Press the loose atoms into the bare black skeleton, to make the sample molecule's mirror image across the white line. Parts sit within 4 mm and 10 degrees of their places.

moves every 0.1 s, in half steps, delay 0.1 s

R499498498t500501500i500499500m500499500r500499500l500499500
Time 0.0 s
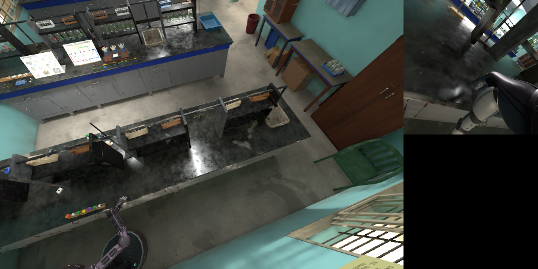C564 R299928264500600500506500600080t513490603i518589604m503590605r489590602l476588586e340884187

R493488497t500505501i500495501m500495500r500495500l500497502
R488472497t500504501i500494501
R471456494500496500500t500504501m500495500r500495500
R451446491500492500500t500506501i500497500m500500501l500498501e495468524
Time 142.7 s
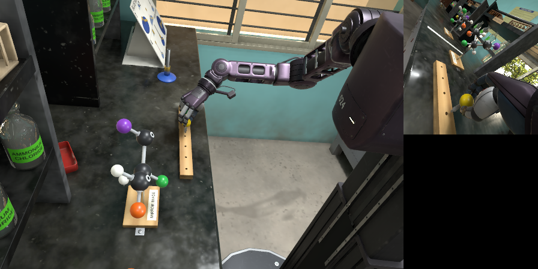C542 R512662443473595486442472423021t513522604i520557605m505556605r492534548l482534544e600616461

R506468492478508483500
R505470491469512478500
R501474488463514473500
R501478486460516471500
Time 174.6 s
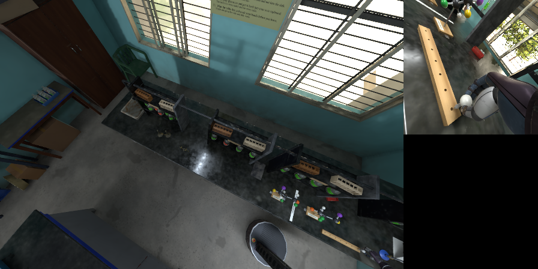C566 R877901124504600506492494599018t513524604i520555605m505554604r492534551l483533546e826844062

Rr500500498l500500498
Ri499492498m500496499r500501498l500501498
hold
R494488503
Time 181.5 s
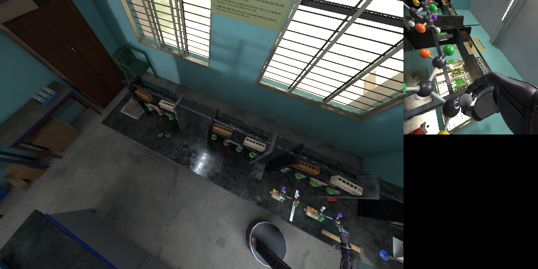C566 R805864180541549577467429563018t512524604i521557606m505552604r491536547l482535543e782872069

hold
Rt500498500i500501500r500500501l500500501
Ri500499500m500502501r500499503l500498502
R500498500t500492501i499505500m500508501l501497503
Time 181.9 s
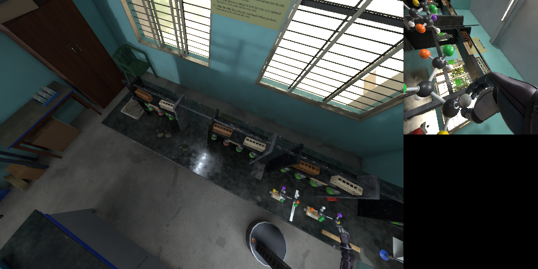C566 R805863180541549577467429563025t512521604i521560606m505556604r491536547l481535543e781872069

R500490486498502502500t501481501i499517500m501520501r500498505l500499503
R504482470496504503500t501481501i499518500m501520501r500500504l500500502e480500483
R518476452491506511500t501486500r500500503l500500502e477500479
R538472442486510516500r500500503e484498482
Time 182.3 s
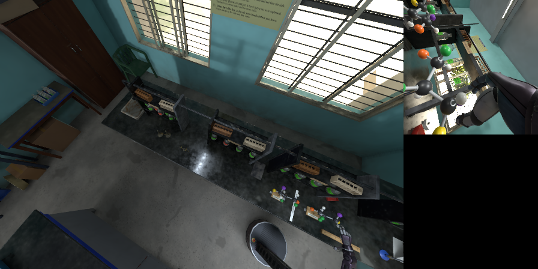C566 R806861176541551575469430565059t513504605i520576606m506575606r491534552l481533547e780872067

R559476435479516521500r500500502e500498486
R573484433475520525500l501500501e517496492
R583496432470522528500r500500501l501500501e533494494
R587504435470522530500l500500501e545490498
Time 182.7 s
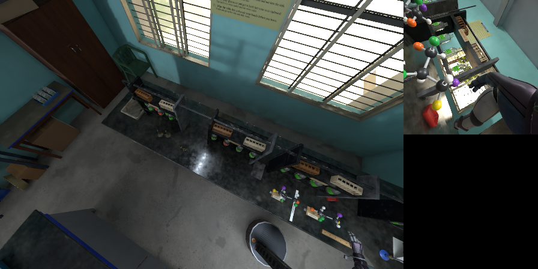C566 R818858162539568562487437577065t513500605i520578606m506578606r491534555l482533548e779872064

R582520440468524532500l500500502
R578534446465524534500
R569550452465526534500
R559562461465526534500e547484498
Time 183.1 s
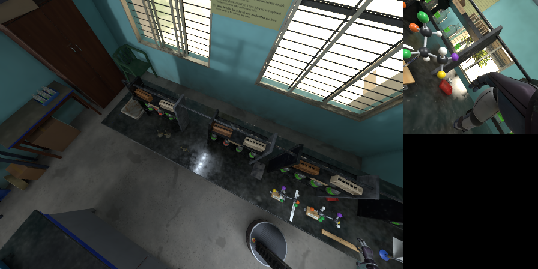C566 R832862151531585543510453587065t513500605i520578606m506578606r491534555l482533550e789870063

R546578470465524534500e552476485
R535588476465524534500e562466474
R520598482468522530500e546474484
R509598491472520527500e531484498
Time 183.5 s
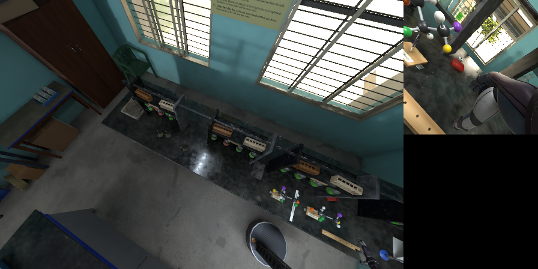C566 R843879142512598514535482592065t513500605i520578606m506578606r491534555l482533550e799865061

R498588498479516519500e518492504
R496572501486510512500
R494554501493506507500
R494536501
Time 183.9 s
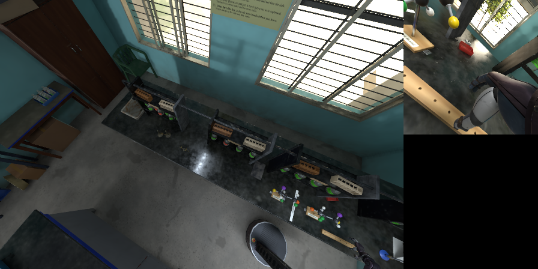C566 R843896141500600501545499589065t513500605i520578606m506578606r491534555l482533550e803863061

R496518501500500500500
hold
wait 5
Ri500501500
Rt500497500i500503500m499502500r500500503l501500501
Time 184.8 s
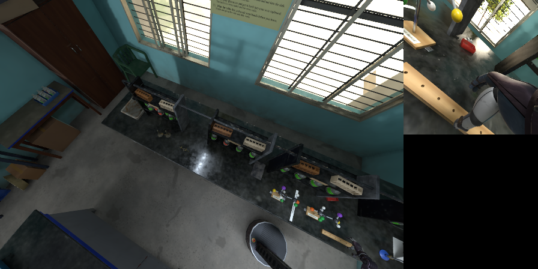C566 R843900141499600500546500589065t513500605i520578606m506578606r491534555l482533550e802864062

Rt500494500i499507500m499506500r500501522l501497511
Rt500491499i498507500m498509500r498522543l499508532
Rt500492498i498507498m498509499r497546543l494534539
Rr497548527l493553526
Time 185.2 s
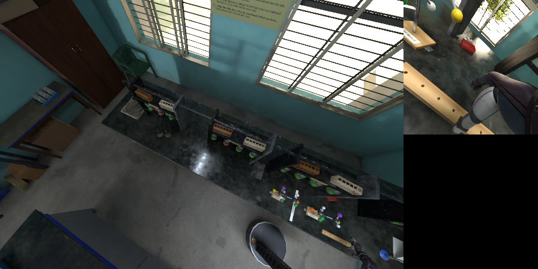C566 R843900141499600500546500589080t513493604i519586605m504585606r490541588l483533572e802864062

Rr500534506
Rr501518498l499524496
Rr501510498l500511495
hold
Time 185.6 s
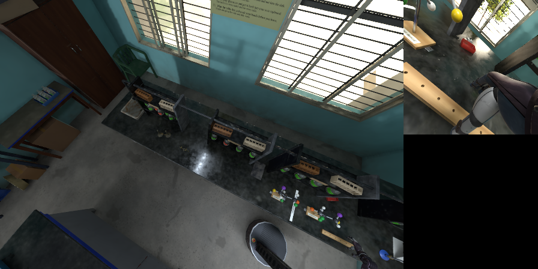C566 R843900141499600500546500589080t513489603i518586605m503589605r489586603l476583588e802864062

Rl500504498
hold
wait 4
R498516500t500510502i500496500m500493501r500494500l500496502
R498534498498500498500t500511502i500491500m500488501r500488500l501491504
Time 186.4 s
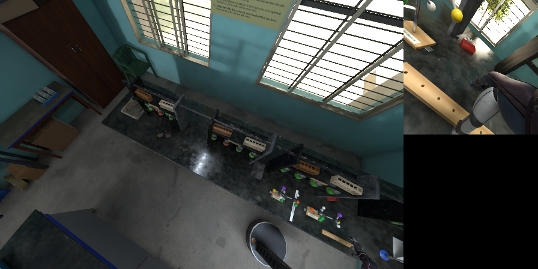C566 R843900141499600500546500589080t513489603i518586605m503589605r490590602l476588586e802864062

R498552498r500488500
R498558498t500506500m500496500r500496500
R498560500m500498500r500498500l500498501
R498556500t500504500r500499500l500499501
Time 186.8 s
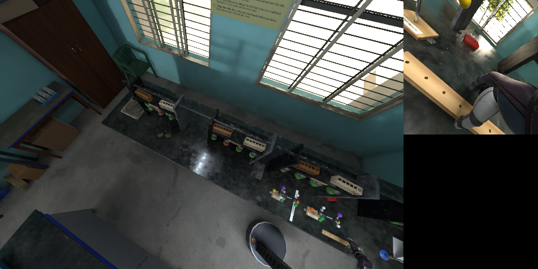C566 R843910141500600500546500589064t513501605i517576605m503578606r490579602l477579590e799865062

R498544500t500512500i500495500m500495499
R498532500t499500500i501500500m500499500l500498501
R498516502i500501500l500499500
R498506502
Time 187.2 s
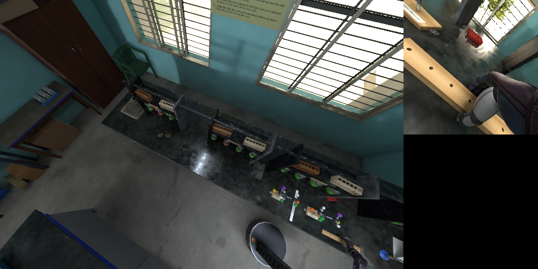C566 R843918140500600500546500589056t513507605i518575605m503576605r490577602l477578591e798866064

Rt500497500
Rt500504500i500495500m500495500r500495500l500494501
Ri500495500l500491501
Ri500495500
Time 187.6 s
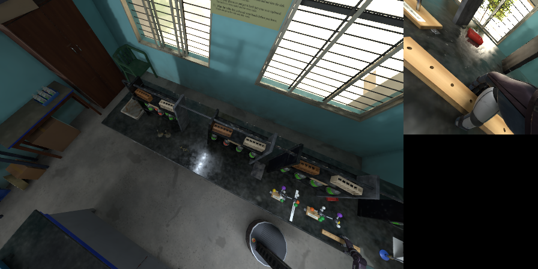C566 R843919140500600500546500589057t512504605i518574605m503574606r490575602l477575591e797867064

Rt500504500i500495500m500495500r500495500l500494500
Rt500504500i500495500m500495500r500495500l500494500
Rt500504500i500495500m500495500r500495500l500494500
Rt500504500i500495500m500494500r500495500l500494500
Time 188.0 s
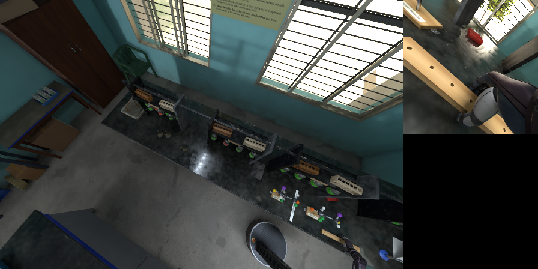C566 R842919140500600500546500589046t512509605i518568605m503568606r490569602l477565591e797867064

Rt500504500i500495500m500494500r500495500l500494500
Rt500504500i500495500m500494500r500495500l500494500
Rt500504500i500495500m500499500r500495500l500500501
Rt500501500i500499500m500499499r500493500l501500500
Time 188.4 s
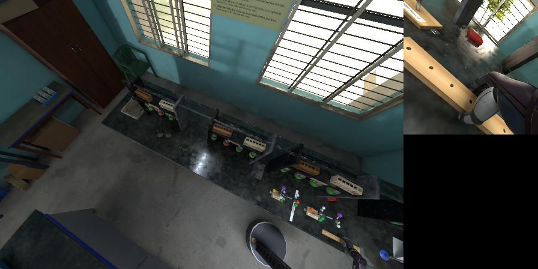C566 R843919141500600500546500589038t512512605i517563605m503563606r490563602l477559591e797867064

Rt501515497i500493498m500495498l500499500
Rt502528492i500486496m500491497r500496499
Rt504538487i500482495m500489497r500494498
R498498500l500497500
R500490502t504537486i499481495m501488497r500494499
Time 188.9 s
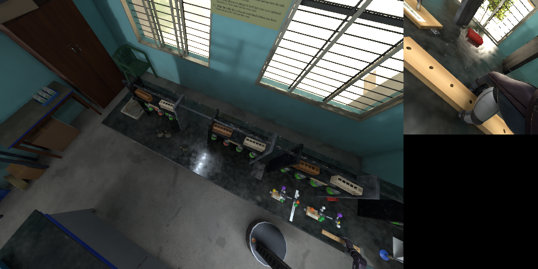C566 R843919140500600500545500589034t513514604i518561605m503562605r489562602l477559592e797867064

R500482502
R500474502l500497500
R498472502t501536486i500479494
R498480500
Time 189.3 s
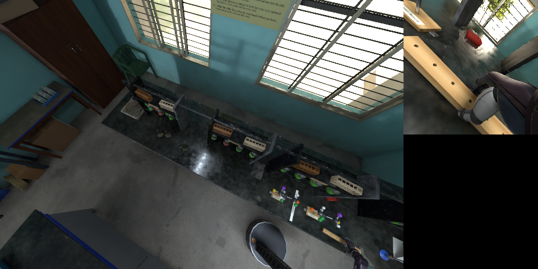C566 R843915140500600500546500589033t515516604i517562605m503562606r489561603l477556592e798866063

Rt499535487r501494498l500501500
hold
R498498502
hold
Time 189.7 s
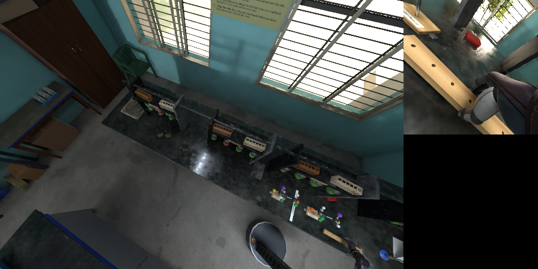C566 R843914140500600500546500589034t514515604i518562605m504562606r490561602l477557592e798866063

R498488502r500494499l500499500
R496472501
R494452503
R487438504
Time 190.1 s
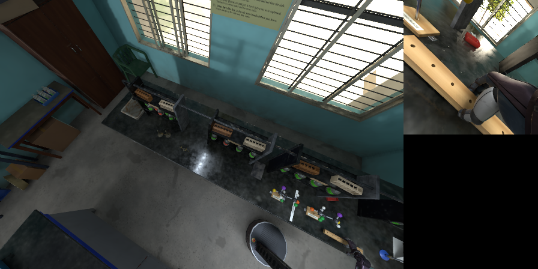C566 R842911140500600500546500589034t514515604i518562605m504562606r489561603l477557592e799866062

R477428507
R460428513500498500500
R445436517500494500500
R433448521500486502500e521488495
